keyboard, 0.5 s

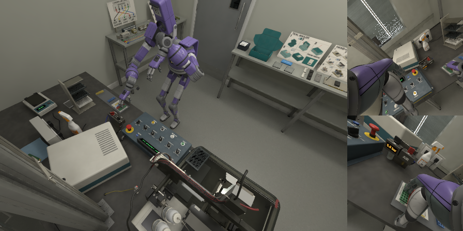R -375 1066 1010, -3 100 -4, -63 -5 -77, 77, tips 15 0 124, 23 93 126, 6 92 124, -10 40 66. L -96 676 937, 0 100 0, 64 0 76, 96, tips 15 12 123, 21 -106 124, 4 -106 125, -13 -107 122. Base. Camera 1855, 4 77 64, 100 -5 0

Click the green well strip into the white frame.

R> a44 r35 w18 z8 thumb 0 -1 0 index 0 1 0 middle 0 0 -2
